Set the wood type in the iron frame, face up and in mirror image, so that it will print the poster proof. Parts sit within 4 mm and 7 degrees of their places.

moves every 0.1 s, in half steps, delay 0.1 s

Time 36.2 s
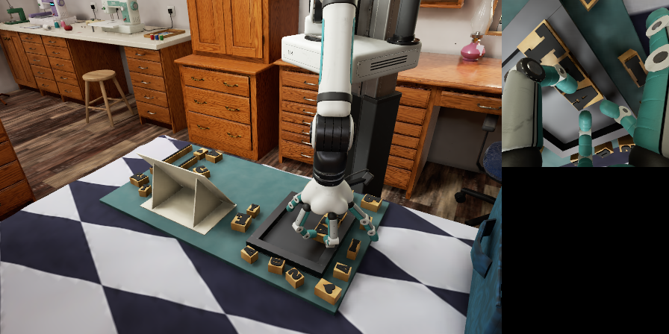C532 R536634395502600505447505416041t500471632i601467638m517523633r483523633l399467638e545492456

R500496503t500497501m501501500r499502500
R500492503m501501500
R500486503i502499499l498499498
R501476506t500501500i506498496l494498495
R501466513i507498495l493498495
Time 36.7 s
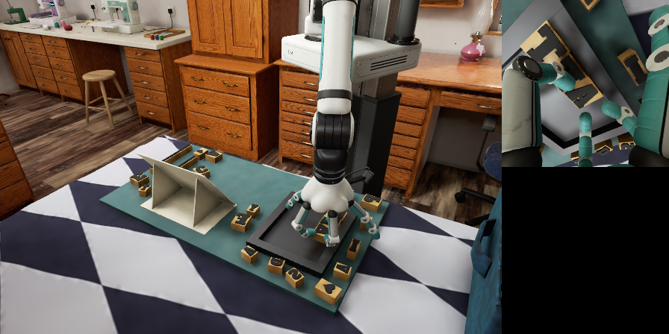C532 R536632395502600505447505416047t500467633i603466637m518525633r482525633l397466637e545491457

R502466536i507498494l492498494
R504472564497500500500i506499495
R504480591l496499497
R503486610496500502500
R504494618
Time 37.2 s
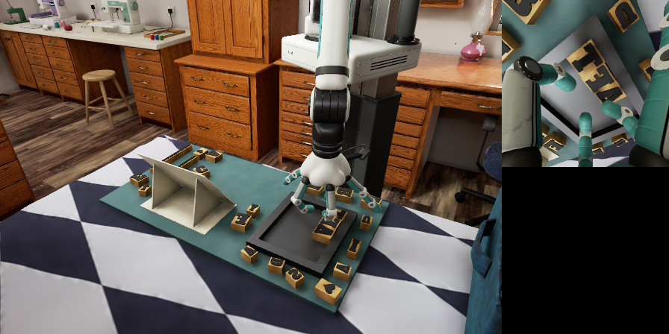C532 R537625413502600502447503415046t500469633i612464630m518525633r482525633l387463629e545476466

R504500618498498503500
R504506608
R504508594497500500500
R504506564
R502504536
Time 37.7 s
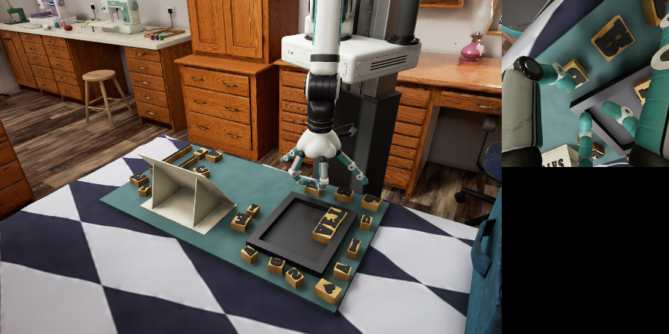C532 R538627438500600500447500415046t500469633i612464630m518525633r482525633l387463629e545469473

R501500516
hold
hold
hold
R500500503
R500502503
